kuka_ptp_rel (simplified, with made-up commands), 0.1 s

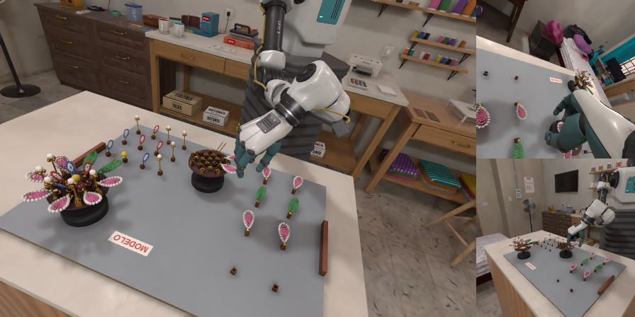R joints 29 9 80 -30 -103 62, 492 -400 134, -12 -2 -99, 22 -98 -1, 21, tips 15 22 124, 15 72 126, 7 44 74, -10 40 66, -21 39 60. Torso joints 459. Base. Camera 852 -617 475, -71 36 -60, 33 93 16

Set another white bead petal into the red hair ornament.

PTP_REL {A1 1.00, A2 -0.89, A3 -1.62, A4 -0.84, A5 0.31, A6 4.10}
GRIP(21.5)
